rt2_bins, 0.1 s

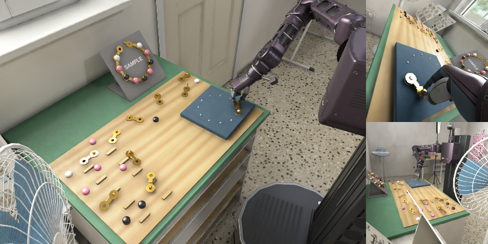R 386 -133 43, 0 3 -100, 81 58 2, 0, tips 13 32 104, 13 49 105, 5 38 53, -8 36 47, -18 35 43. Base. Camera 214 725 793, 30 -63 -71, -90 -43 0

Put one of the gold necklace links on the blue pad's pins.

0 128 128 127 128 128 128 255 127 127 129 128 128 128 128 128 128 128 128 128 128 128 128 128 128 128
